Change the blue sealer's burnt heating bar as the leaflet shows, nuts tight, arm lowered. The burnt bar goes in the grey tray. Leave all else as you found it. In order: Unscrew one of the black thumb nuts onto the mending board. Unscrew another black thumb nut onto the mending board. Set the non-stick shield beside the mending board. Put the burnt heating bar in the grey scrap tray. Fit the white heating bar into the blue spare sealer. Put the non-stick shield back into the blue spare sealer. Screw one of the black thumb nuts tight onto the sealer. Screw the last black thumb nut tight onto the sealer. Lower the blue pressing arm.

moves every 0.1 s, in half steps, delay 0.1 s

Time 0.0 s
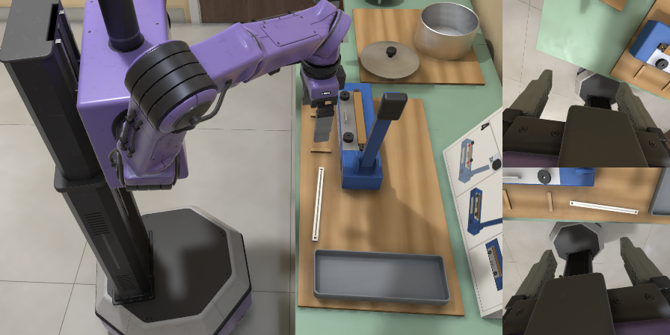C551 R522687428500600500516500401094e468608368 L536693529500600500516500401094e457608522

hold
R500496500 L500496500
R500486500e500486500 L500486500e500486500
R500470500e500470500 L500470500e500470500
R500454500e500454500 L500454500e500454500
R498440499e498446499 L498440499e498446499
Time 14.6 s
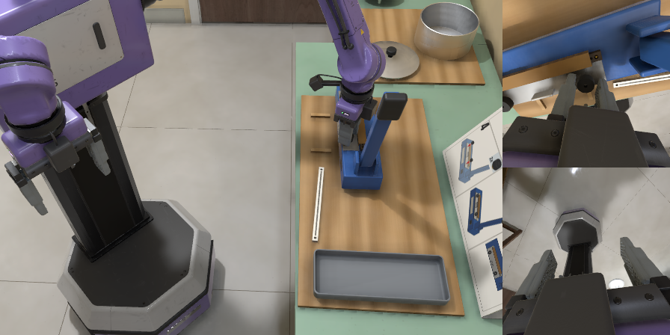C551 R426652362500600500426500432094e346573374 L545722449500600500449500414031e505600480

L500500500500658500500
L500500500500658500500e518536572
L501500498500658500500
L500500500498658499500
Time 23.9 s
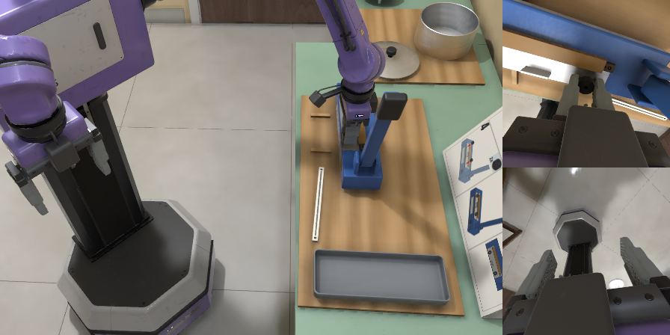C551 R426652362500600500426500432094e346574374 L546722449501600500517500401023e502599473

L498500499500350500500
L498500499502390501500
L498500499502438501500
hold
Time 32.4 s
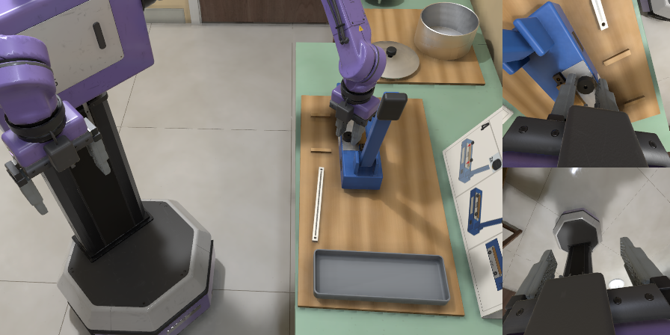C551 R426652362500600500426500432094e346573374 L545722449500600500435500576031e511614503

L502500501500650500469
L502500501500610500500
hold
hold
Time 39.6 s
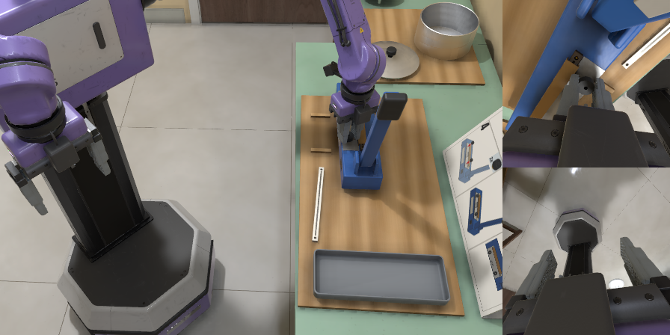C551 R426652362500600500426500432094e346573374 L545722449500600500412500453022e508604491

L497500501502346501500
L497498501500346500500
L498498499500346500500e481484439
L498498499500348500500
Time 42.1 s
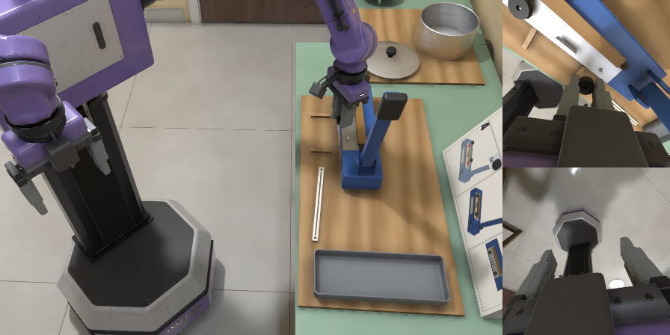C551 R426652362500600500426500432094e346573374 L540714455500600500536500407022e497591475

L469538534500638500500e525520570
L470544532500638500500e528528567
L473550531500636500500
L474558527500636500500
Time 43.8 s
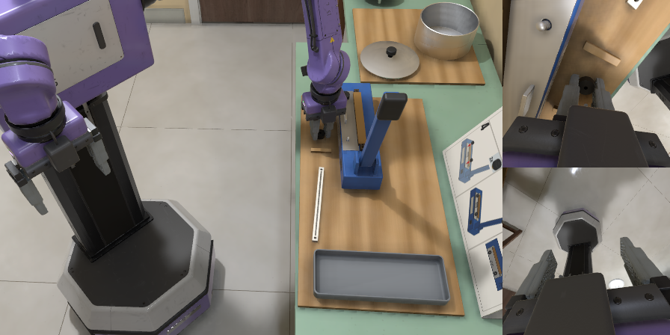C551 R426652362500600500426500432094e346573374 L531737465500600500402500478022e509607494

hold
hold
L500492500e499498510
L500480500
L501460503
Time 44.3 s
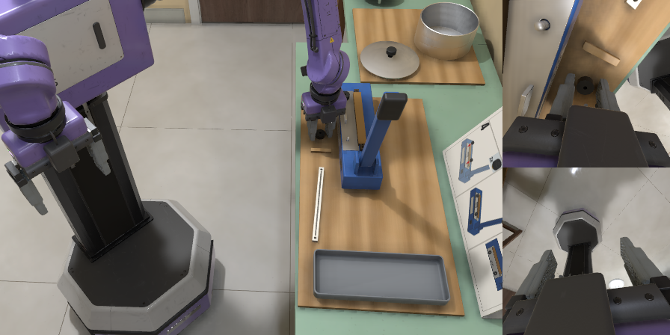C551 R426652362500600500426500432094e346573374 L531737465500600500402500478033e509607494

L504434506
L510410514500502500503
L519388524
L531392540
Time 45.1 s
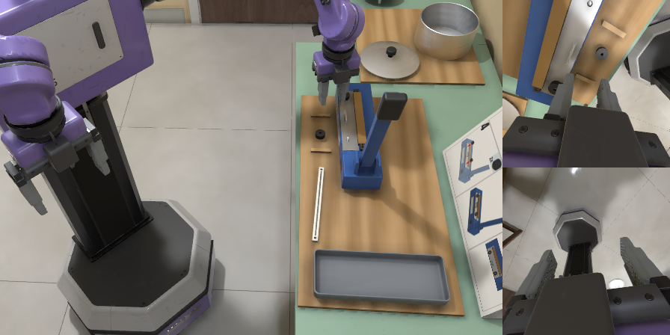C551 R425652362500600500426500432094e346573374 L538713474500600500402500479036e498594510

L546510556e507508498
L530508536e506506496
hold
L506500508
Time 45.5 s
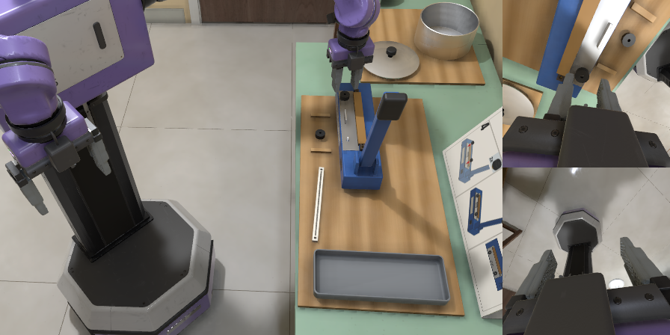C551 R426652362500600500426500432094e346573374 L546714483500600500402500479036e499596511

hold
hold
hold
L500514500
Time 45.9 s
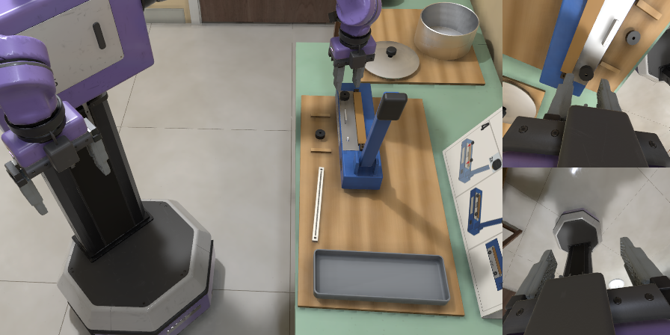C551 R426652362500600500426500432094e346573374 L547714484500600500402500479036e499596511

L499526497500498500500
L499538497
L500540500
L500534500
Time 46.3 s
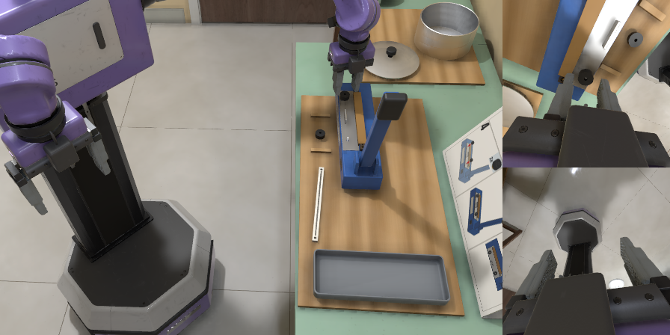C551 R426652362500600500426500432094e346573374 L547718484500600500402500478036e500597510

L500524500
L500514500
L500508500500500500464
hold
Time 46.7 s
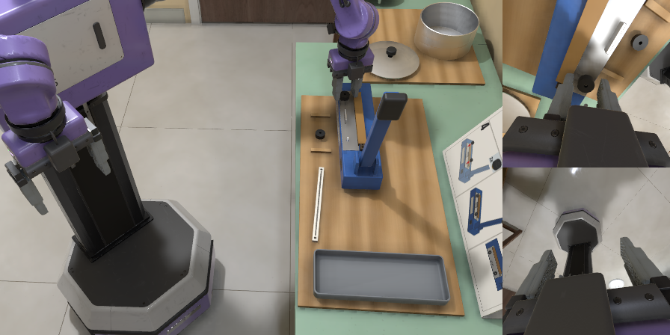C551 R426652362500600500426500432094e346573374 L547722484500600500402500478031e503600509

hold
hold
L500502500500492500500
L500502500500452500500
L500502500500404500500
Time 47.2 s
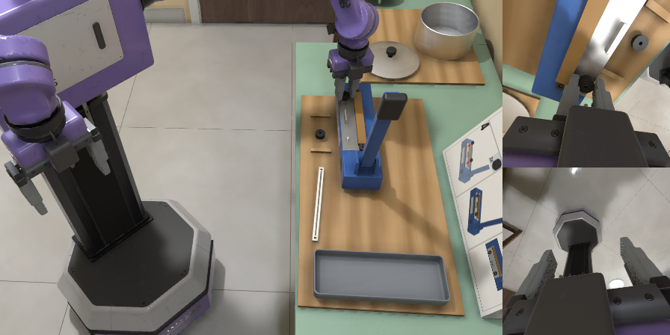C551 R426652362500600500426500432094e346573374 L547722484500600500403500476023e503600509

L500502500500366500500
L500502500500350500500
L500502500502344501500e500486432
L498502499502344501500
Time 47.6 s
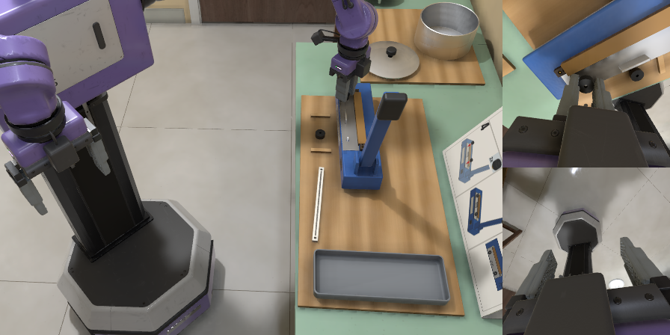C551 R426652362500600500426500432094e346573374 L547722484500600499442499419022e503598500

L498502499502342501500
L498502499500342500500
L498502499500342500500
L498502499502344501500
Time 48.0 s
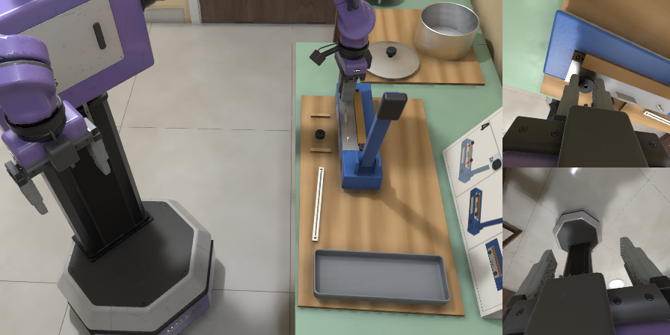C551 R426652362500600500426500432094e346574374 L547722484500600500515500401022e503596490

L498502499502344501500
L498502499502344501500
L498502499502342501500
L499502497502342501500
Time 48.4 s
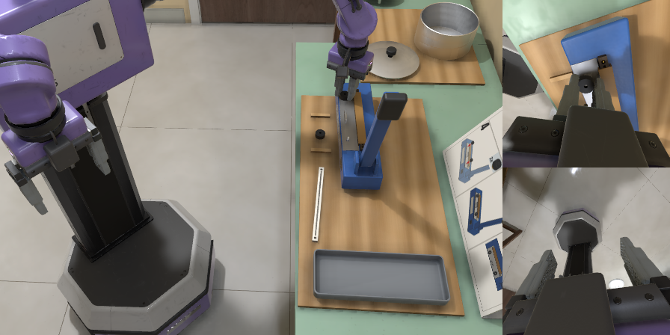C551 R426652362500600500426500432094e346574374 L547722484500600500591500458022e502596480

L499502497502342501500
L499502497500344500500
L501502498500344500500
L501502498500352500500
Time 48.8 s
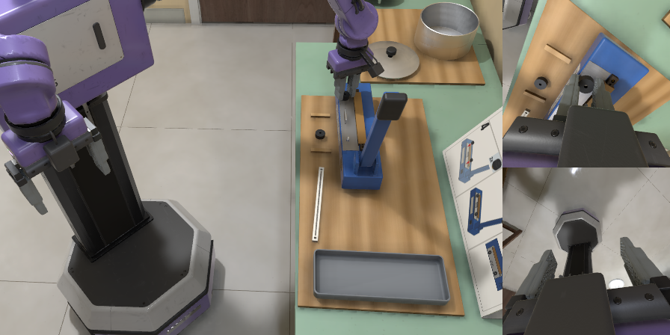C551 R426652362500600500426500432094e346574374 L547722484500600500594500534022e501598470

L501502498500392500500
L501502498500438500500
hold
hold
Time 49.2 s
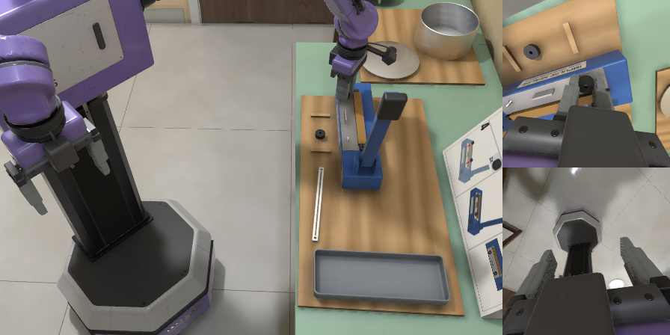C551 R426652362500600500426500432094e346574374 L547722484500600500552500586022e500601463

hold
hold
L501502498500502500510
L501502498500502500509
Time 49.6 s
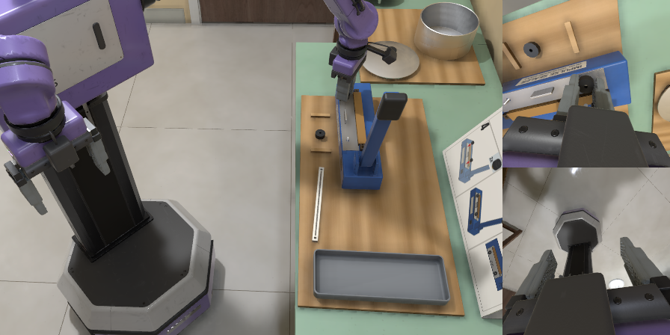C551 R426652362500600500426500432094e346574374 L547722484500600500550500587022e500601463

hold
hold
L500498500500528500500
L500500500500574500500
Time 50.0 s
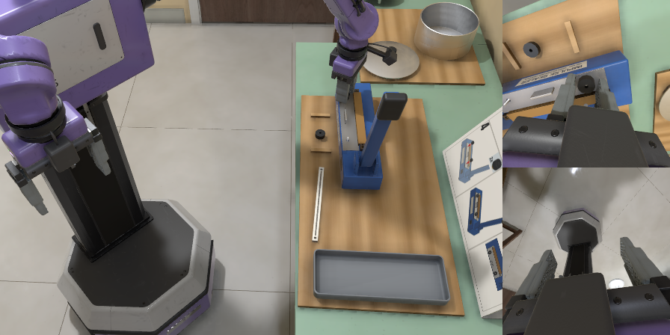C551 R426652362500600500426500432094e346574374 L547722484500600500551500586031e500601463

L500500500500620500500
L500502500499646502500
L500500500500656500500
L500500500500658500500
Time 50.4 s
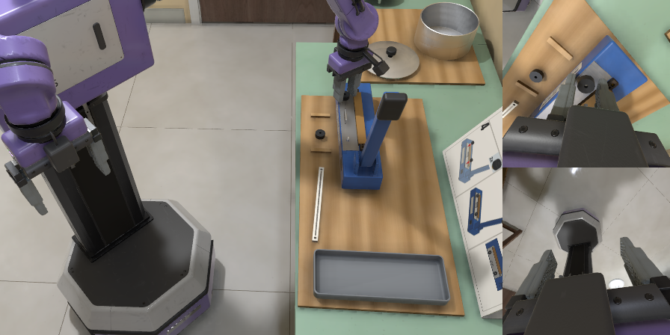C551 R426652362500600500426500432094e346574374 L547723484500600500592500540031e501599468

L500498500500658500500
L500498500500658500500
L500500500500660500500
L500500500500660500500
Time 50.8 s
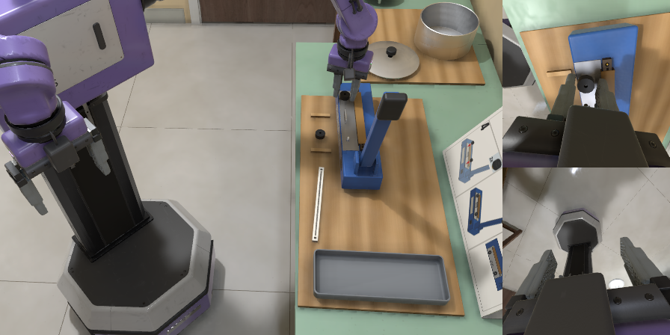C551 R426652362500600500426500432094e346574374 L547722484500600500589500454031e502597477

L500500500500660500500
L500500500500658500500e504500569
L500500500500658500500
L500500500500658500500
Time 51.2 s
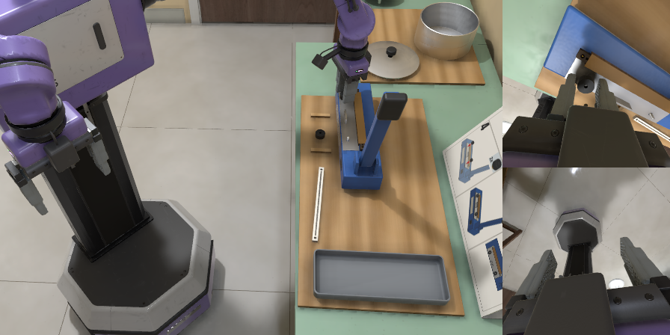C551 R426652362500600500426500432094e346574374 L547722484500600500520500402031e503596487

L500500500500658500500
L500500500500658500500
L500500500500658500500
L500500500500660500500
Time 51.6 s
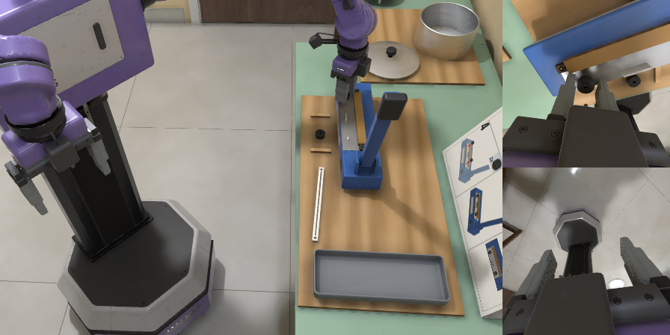C551 R426652362500600500426500432094e346574374 L547722484500600500436500423031e503597498

L500500500500660500500e497526577
L500500500501658498500
L500500500501658498500e496524556
L501500498501658498500e499514529
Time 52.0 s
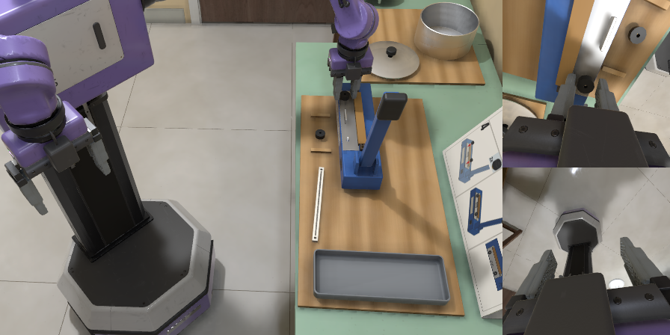C551 R426652362500600500426500432094e346573374 L547722484500600500400500501031e503601511

L501500498500632500469e499504508
L500498500500586500500
L500500500
hold
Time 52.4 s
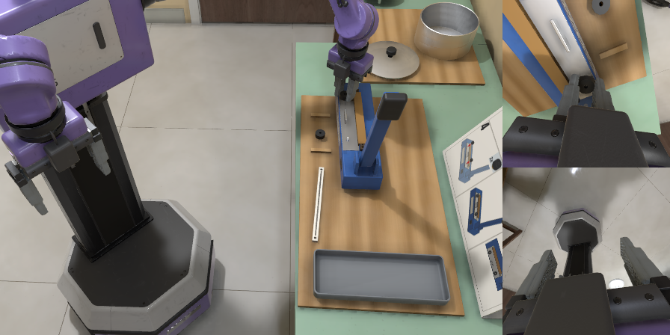C551 R426652362500600500426500432094e346573374 L547722484500600500423500564022e502603514

L500500500500476500500
L500500500500426500500
L500500500500380500500
L500500500500354500500
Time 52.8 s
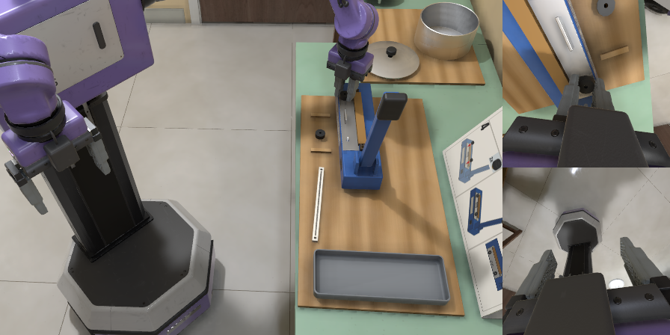C551 R426652362500600500426500432094e346573374 L547722484500600500413500549022e502602512

L500500500502344501500
L500500500502342501500
L500500500502342501500
L500500500502342501500
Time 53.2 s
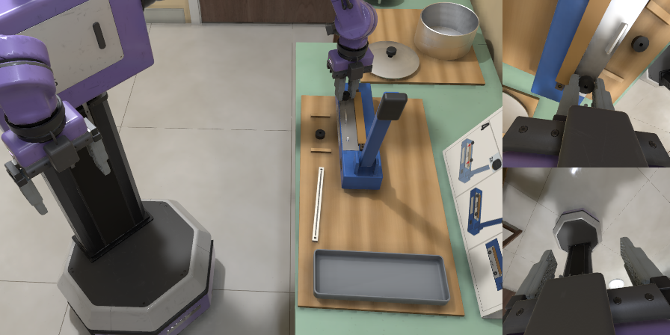C551 R426652362500600500426500432094e346573374 L547722484500600500406500465022e503598501

L500500500500342500500
L500500500500342500500
L500500500500342500500
L500500500500340500500
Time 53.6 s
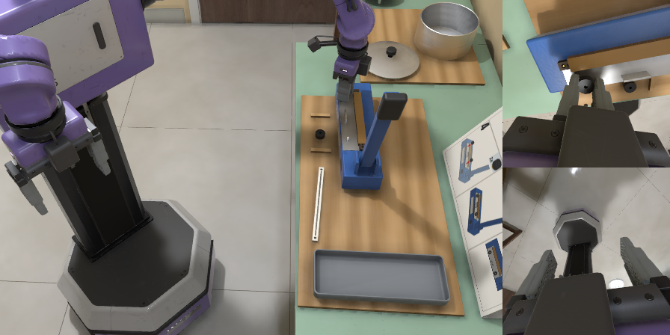C551 R426652362500600500426500432094e346573374 L547722484500600500468500405022e503596489

L500500500500340500500
L498500499500342500500
L498500499500342500500
L498500499500342500500
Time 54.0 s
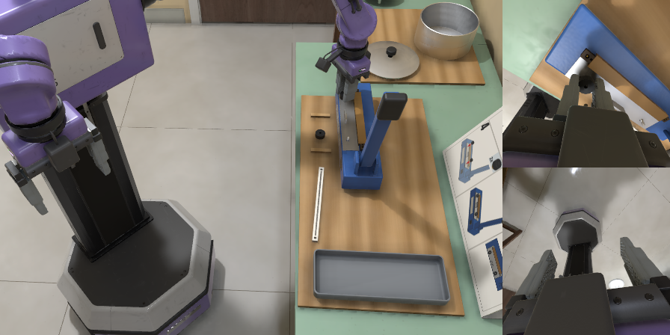C551 R426652362500600500426500432094e346573374 L547722484500600500554500416022e502596479

L498500499500340500500
L500500500500340500500
L500500500500342500500
L500500500500342500500
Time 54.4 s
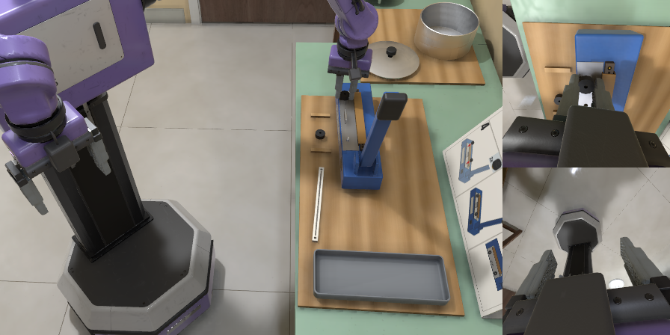C551 R426652362500600500426500432094e346573374 L547722484500600500599500489022e501598470

L501500498500342500500
L501500498502340501500
L501500498502368501500
L500500500500414500500
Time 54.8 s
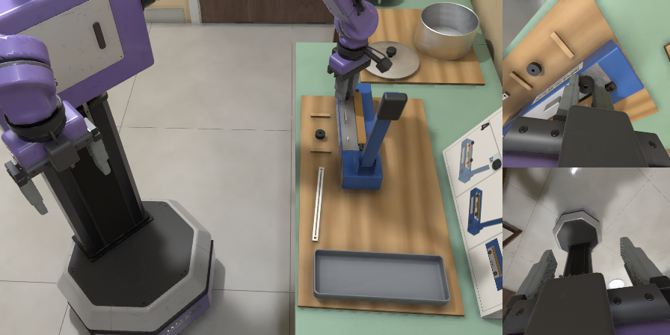C551 R426652362500600500426500432094e346573374 L547722484500600500572500570022e500602462

hold
L500500500500486500500
hold
hold
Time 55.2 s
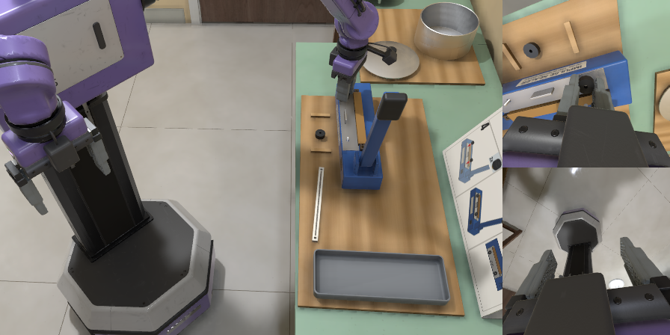C551 R426652362500600500426500432094e346573374 L547722484500600500551500586022e499603459

hold
L500500500500500500510
L500500500500500500509
L500500500500508500500
L500500500500550500500
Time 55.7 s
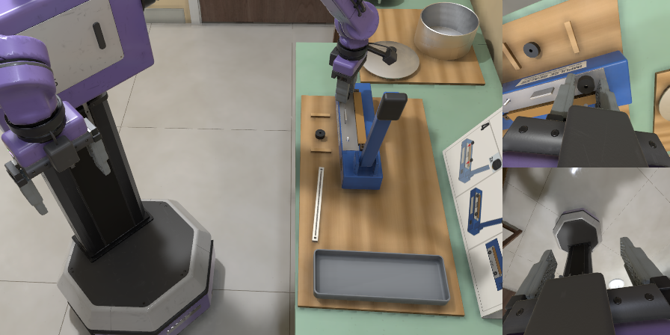C551 R426652362500600500426500432094e346573374 L547722484500600500550500586032e499603459

L500500500500598500500
L500500500500634500500
L500500500500652500500
L500500500500658500500
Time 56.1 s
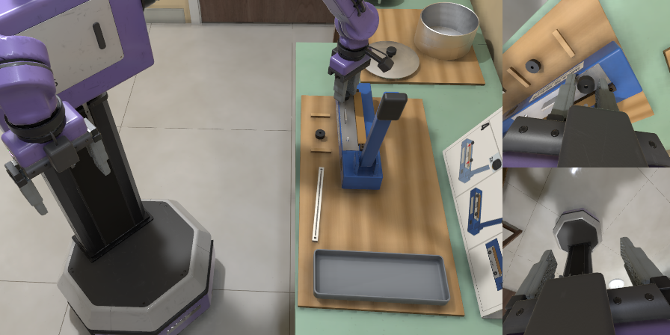C551 R426652362500600500426500432094e346573374 L547722484500600500581500559031e500601462

L500500500500660500500
L500498500500660500500e507484549
L501500498500658500500
L500500500500658500500
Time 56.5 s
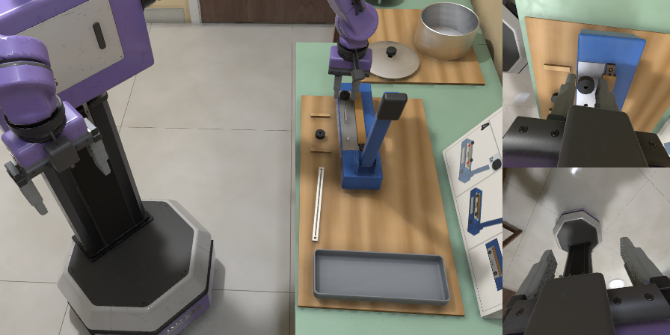C551 R426652362500600500426500432094e346573374 L547722484500600500597500474031e501598471

L501500498500658500500
L500500500500660500500
L500500500500660500500
L500500500500660500500
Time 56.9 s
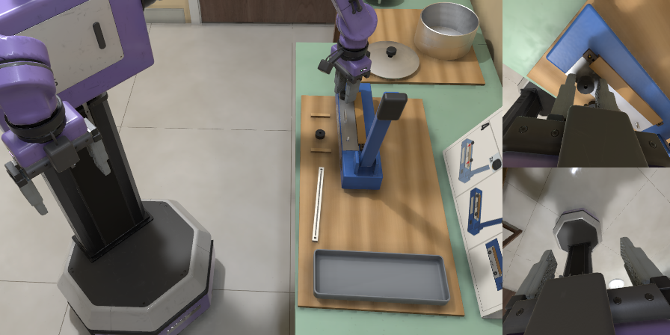C551 R426652362500600500426500432094e346573374 L547723484500600500551500414031e502596479

L500498500500658500500
L500498500500658500500
L500500500500658500500
L500500500500658500500
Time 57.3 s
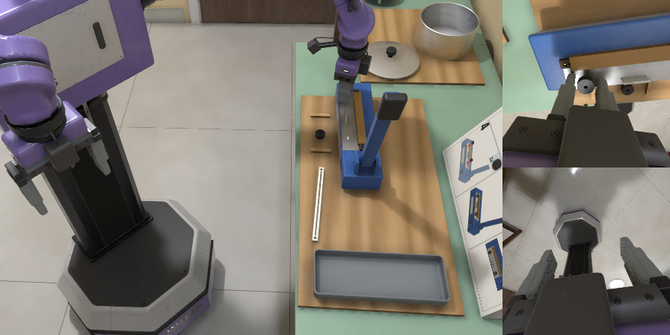C551 R426652362500600500426500432094e346573374 L547722484500600500455500411031e503596490

L500500500500658500500
L500500500500658500500
L500500500500660500500
L500500500501660498500
